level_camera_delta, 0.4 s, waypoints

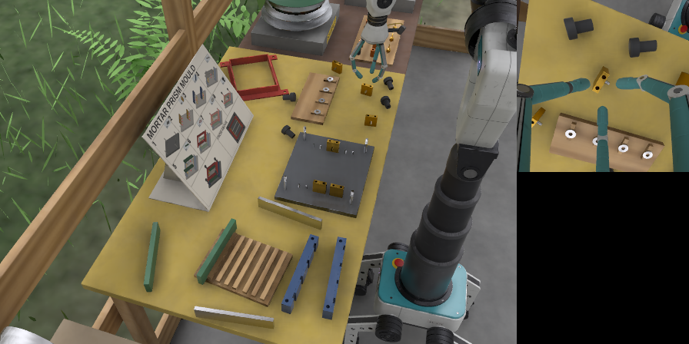R 323 1081 1392, 0 100 0, -48 0 -88, 40, tips 0 -26 199, 23 14 200, -23 13 199. Base. Camera 1166, -3 74 67, 100 4 0

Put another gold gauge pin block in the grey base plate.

R498548500501501500499t500500500i500500500m500500500 B500500500
